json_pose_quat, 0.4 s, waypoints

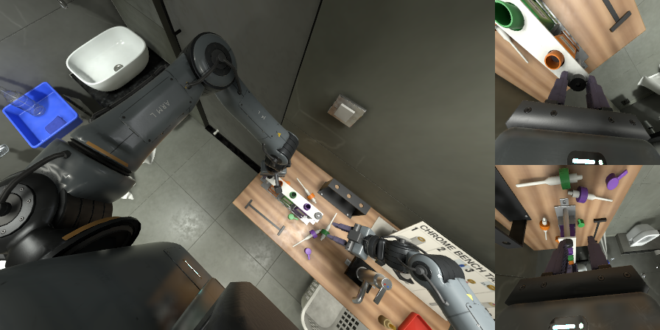R 403 -220 1072, -9 56 -82, -99 -16 0, 39. L 426 100 1035, 0 0 -100, -59 81 0, 37. Base. Camera 200 34 1815, 24 21 -95, 66 -76 0
{"right": {"position": [0.403, -0.220, 1.072], "rotation": [0.192, -0.727, 0.619, 0.228], "gripper": 0.039}, "left": {"position": [0.426, 0.100, 1.035], "rotation": [0.001, 0.312, -0.950, 0.002], "gripper": 0.037}, "base": [0.000, 0.000, 0.000]}

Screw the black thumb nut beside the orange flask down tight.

{"left": {"position": [0.427, 0.102, 1.035], "rotation": [0.000, 0.678, -0.735, -0.003]}}
